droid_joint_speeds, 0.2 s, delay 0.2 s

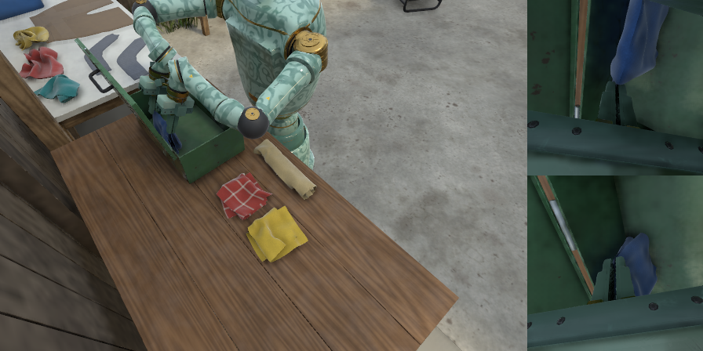R joints 102 27 -92 109 -149 101 141, 550 -78 144, 47 1 -88, -88 -2 -47, 5. L joints 89 20 -78 105 94 -120 30, 546 49 141, 46 2 -89, -89 -1 -46, 2. Torso joints 256. Base. Camera 736 834 863, -35 -47 -81, -79 62 -2

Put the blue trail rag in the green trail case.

[-0.01, 0.00, 0.00, -0.01, -0.01, -0.01, 0.00, 0.94, -0.01, 0.00, 0.00, 0.00, -0.01, 0.01, -0.01, 1.00, 0.000, 0.000, 0.000, 0.00]
